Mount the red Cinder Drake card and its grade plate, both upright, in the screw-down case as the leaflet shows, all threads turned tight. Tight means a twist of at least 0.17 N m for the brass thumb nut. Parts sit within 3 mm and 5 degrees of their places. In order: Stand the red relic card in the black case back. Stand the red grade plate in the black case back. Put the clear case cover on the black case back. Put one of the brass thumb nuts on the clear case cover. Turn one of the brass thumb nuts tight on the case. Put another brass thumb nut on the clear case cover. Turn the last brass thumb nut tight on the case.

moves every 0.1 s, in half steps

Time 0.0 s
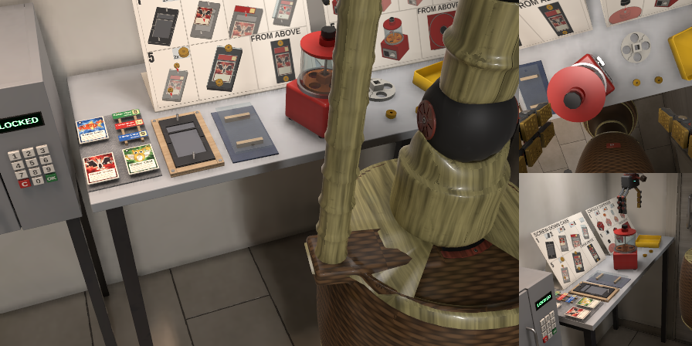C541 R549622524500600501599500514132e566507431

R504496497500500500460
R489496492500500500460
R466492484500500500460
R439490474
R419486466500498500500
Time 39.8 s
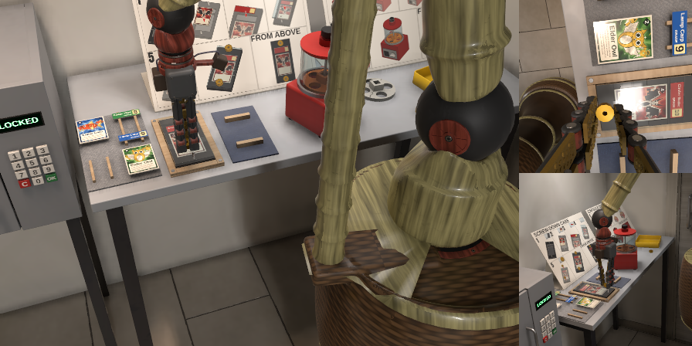C541 R460677480500600501472499596023e519529441

R501506498
hold
hold
R503498499
R506500501
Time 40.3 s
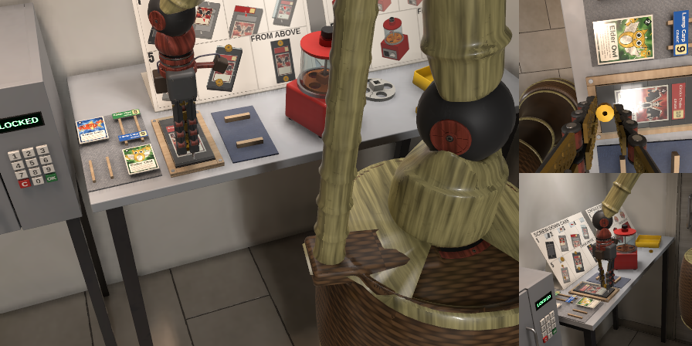C541 R461678480500600501472499596023e519529441

R511502501
R512504502
R510504503
R510502503
R509502500
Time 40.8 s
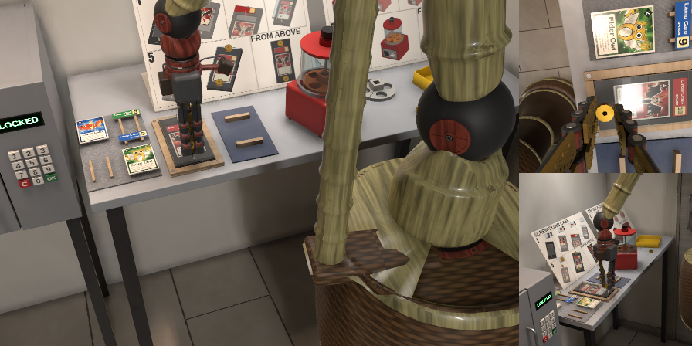C541 R463680481500600501472499596023e519530443

R507504499
R504508500
R503508499
R501508498
R501506498
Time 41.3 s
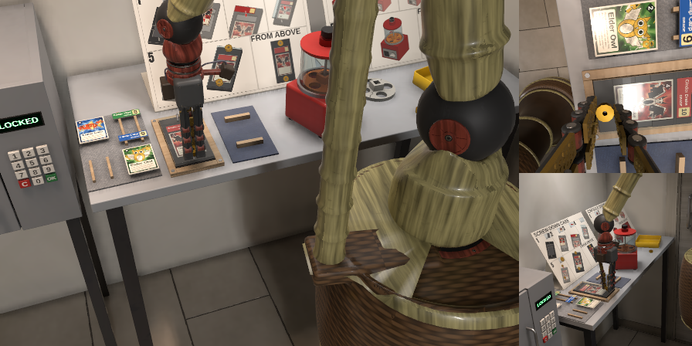C541 R463683481500600501472499596023e518531443

R504504497
R503496499
hold
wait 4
R504496497500546500500
R504496497500592500500
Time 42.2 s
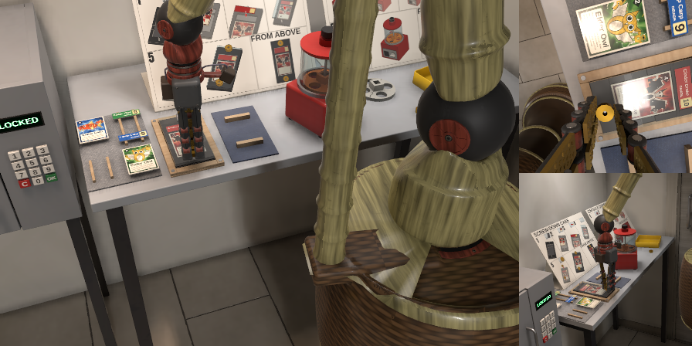C541 R463683481500600501495499600023e518531444

R504496497502608501500
R502496496502610501500
R501496498500610500500
R501496498499610502500
R503496499501610503500
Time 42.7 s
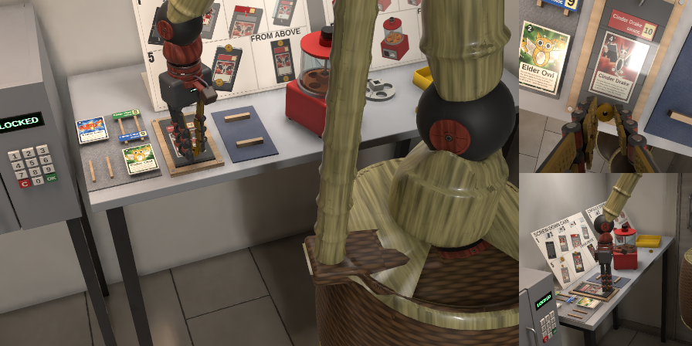C541 R463683481500600501583500556023e518531444

R501496498502610501500
R501496498500610500500
R501496498499610502500
R501496498501612503500
R501496498502612501500
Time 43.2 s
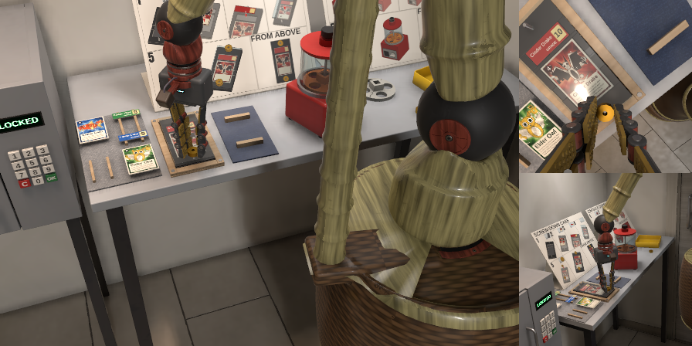C541 R464683481500600501591500458023e518532444

R501496498502610501500
R500496500501610503500
R500496500501610503500
R501496498501610503500
R501496498502610501500
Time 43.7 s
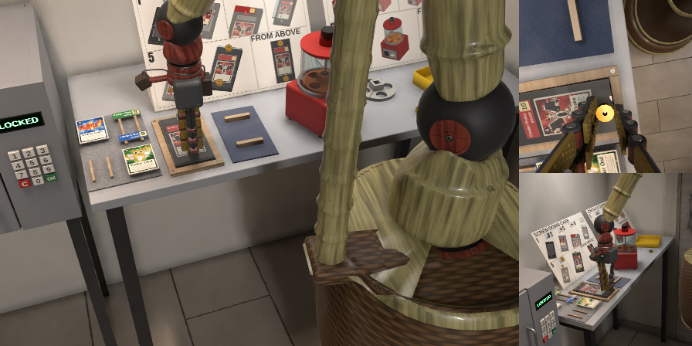C541 R463683481500600501511501401023e518532444

R503498499500604500510
R503498499500570500500
R503498499502532501500
hold
hold
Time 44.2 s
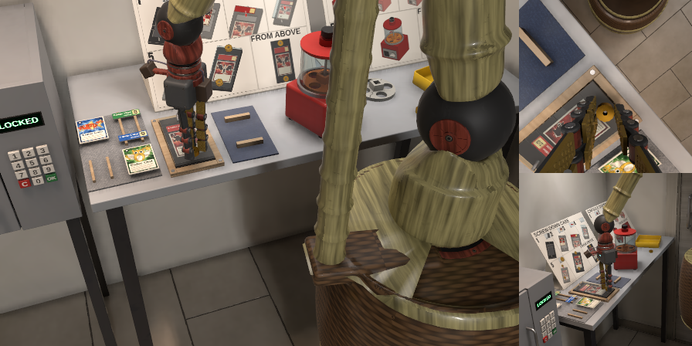C541 R463683481500600501468501405027e518532444

R503496499500500500500
hold
hold
hold
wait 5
R504498497500454500500
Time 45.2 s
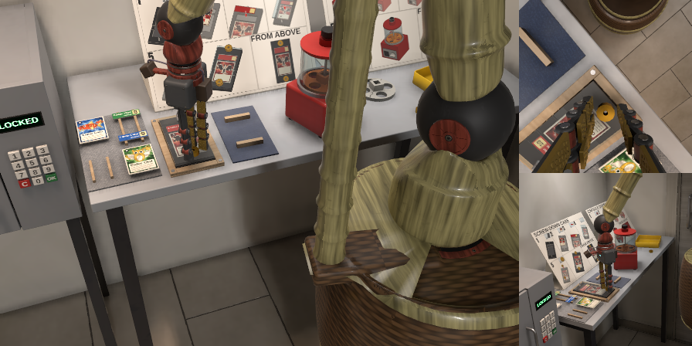C541 R463683481500600501468501405033e518532444

R504498497500408500500
R503496499500392500500
R503496499500392500500
R503496499500390500500
R503496499500390500500
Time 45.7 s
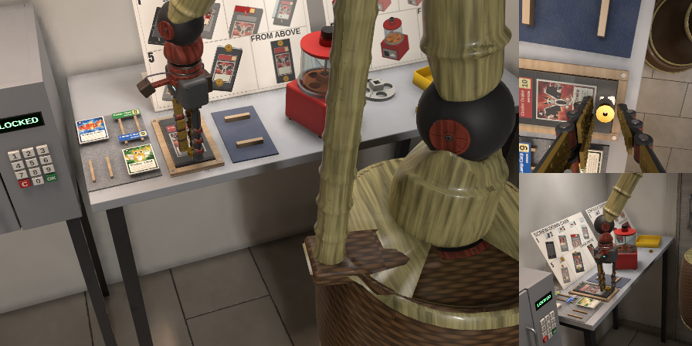C541 R464683481500600501558501419033e518532444

R503496499500390500500
R503496499500390500500
R502496496500390500500
R502496496500390500500
R503498499501390498500
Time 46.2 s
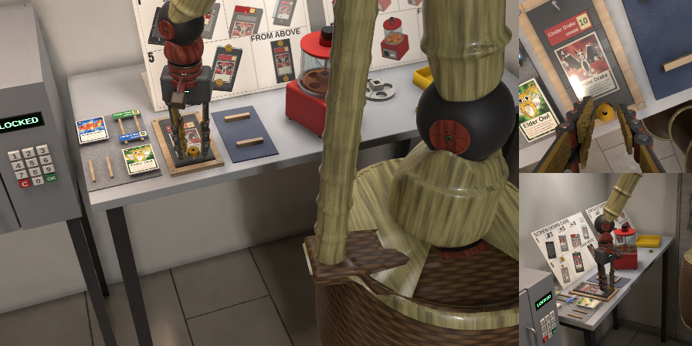C541 R464683481499600501600501508033e518531443

R503498499501390498500
R501496498500390500500
R501496498500390500500
R503496499500390500500
R503496499500390500500
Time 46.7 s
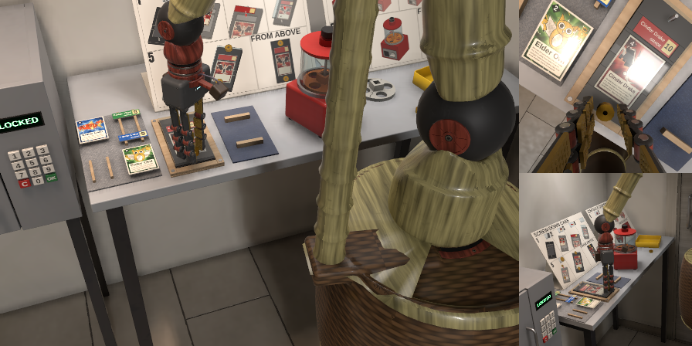C541 R464683481499600501545499589033e518532443

R503496499500390500500
R503498499500390500500
R502498496500392500500
R502496496500392500500
R503496499500390500500
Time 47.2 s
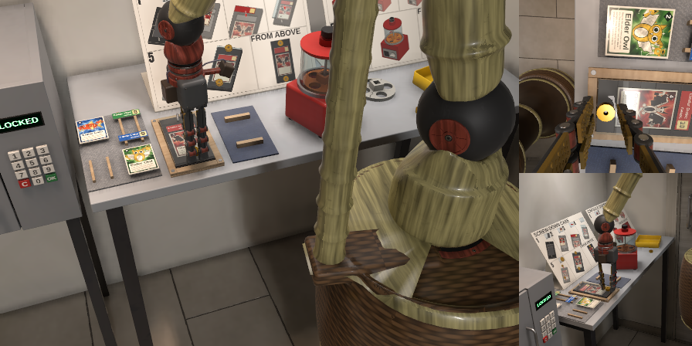C541 R464683481499600501448499585033e518532444

R503496499500390500500
R503496499500390500500
R501496498500390500500
R501496498500390500500
R501496498502390501500
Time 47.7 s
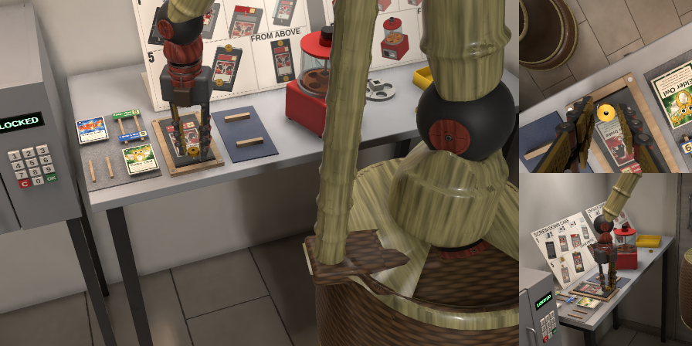C541 R464683481500600500400500499033e518532444

R503496499502390501500
R504496497500398500486
R504498497500434500500
R501498498500474500500
R503496499500494500500
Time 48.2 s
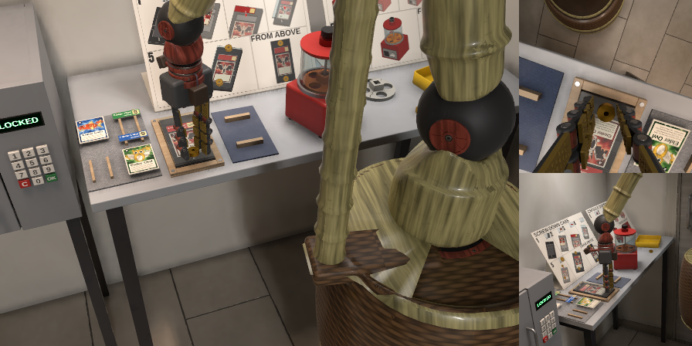C541 R464683481500600501425500434028e518532444

R503496499
hold
hold
hold
hold
R502496496500546500500
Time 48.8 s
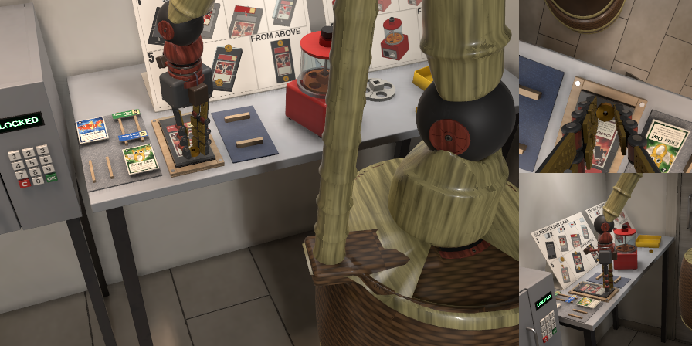C541 R464683481500600501423500436023e518532444

R502496496500590500500
R503496499500608500500
R503496499500610500500
R503496499502610501500
R501496498502610501500
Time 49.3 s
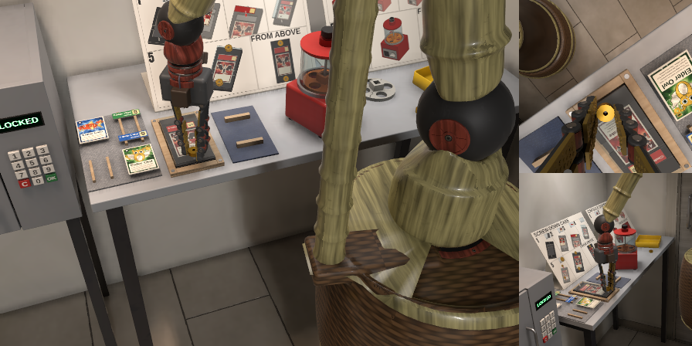C541 R464683481500600501405499531023e518532444

R501496498500610500500
R501496498500610500500
R503496499500610500500
R503496499502610501500
R503496499502610501500
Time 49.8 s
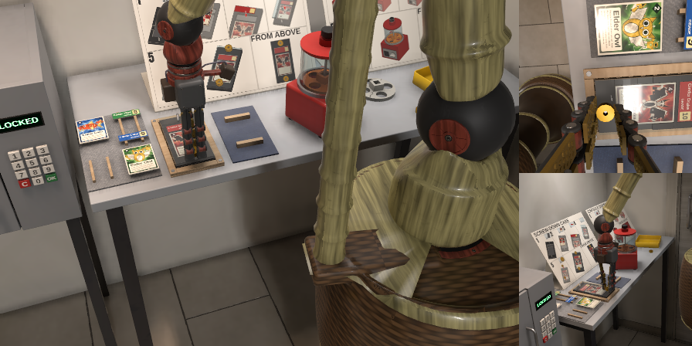C541 R464683481500600501478499597023e518532444

R504496497500608500500
R504496497499608502500
R501496498502610501500
R501496498502610501500
R501496498500610500500
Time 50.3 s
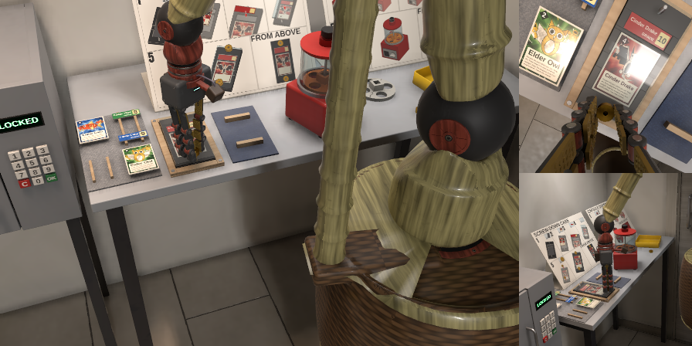C541 R464683481500600501571500570023e518532444

R503496499500610500500
R503496499502610501500
R503496499502610501500
R504496497500610500500
R504496497500610500500
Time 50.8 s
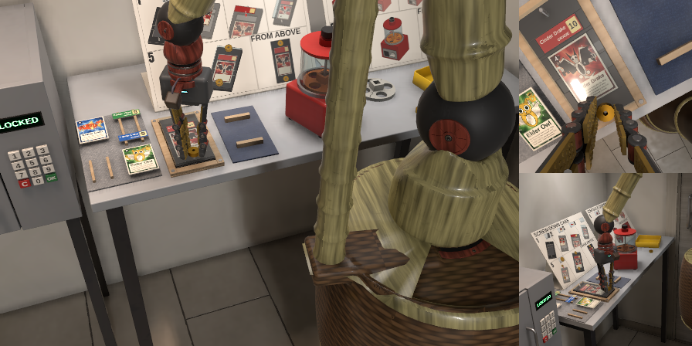C541 R464683481500600501597500476023e518532444

R503496499500610500500
R501498498500610500500
R501498498502610501500
R501498498502608501500
R501498498500608500500
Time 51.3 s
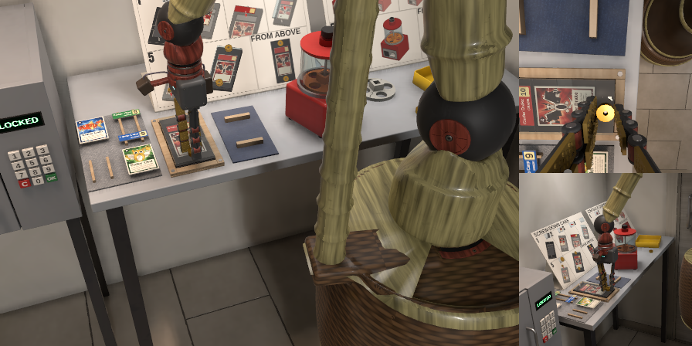C541 R464683481500600501530501405023e518532444

R501498498500610500500
R503498499502604501510
R503498499502568501500
R503496499500530500500
hold
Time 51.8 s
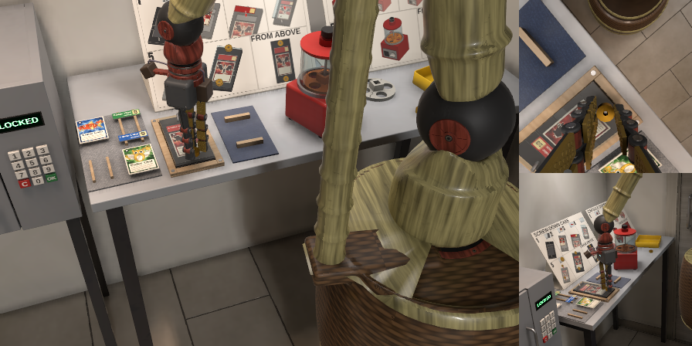C541 R464683481500600500468500405026e518532444

hold
R502496496
hold
hold
hold
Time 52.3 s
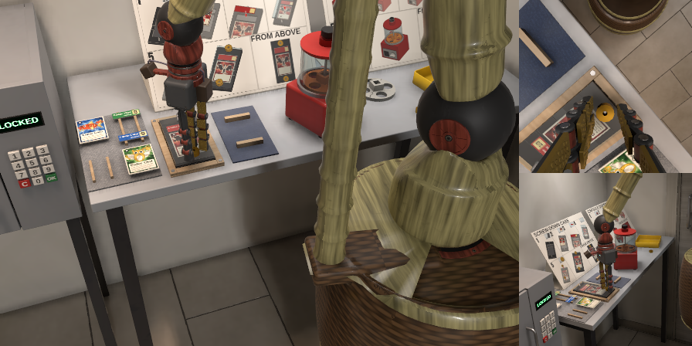C541 R464683481500600501468501405033e518532444

R503498499500456500500
R503498499500410500500
R503496499500392500500
R501496498499390502500
R501496498499390502500
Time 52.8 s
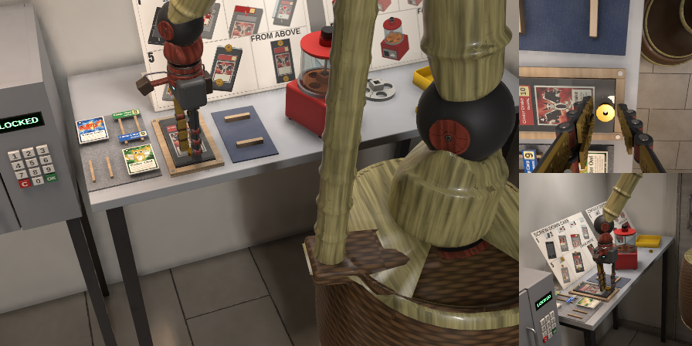C541 R463683481499600500549501413033e518532444

R504496497500390500500
R504496497500390500500
R503496499500390500500
R503496499500390500500
R503496499500390500500
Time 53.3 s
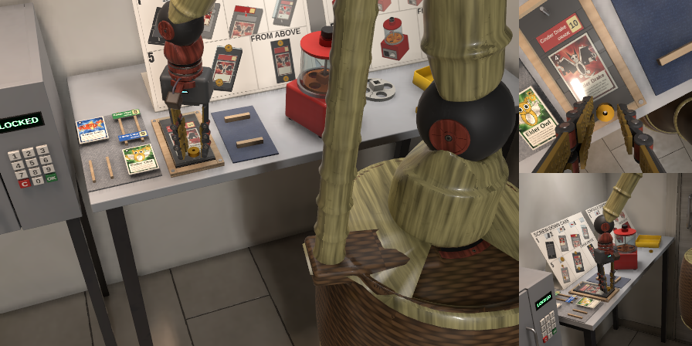C541 R464683481500600500600500497033e518532444

R501498498500390500500
R501498498500390500500
R503496499500390500500
R503496499500390500500
R503496499500390500500
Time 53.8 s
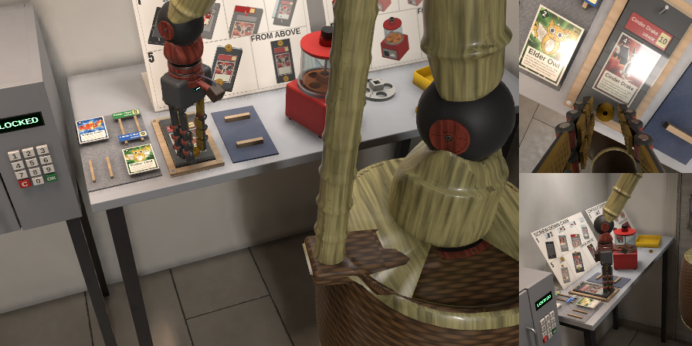C541 R464683481500600500554500584033e518532444

R501496498500390500500
R501496498500392500500
R502496496500392500500
R504498497500390500500
R503496499500390500500
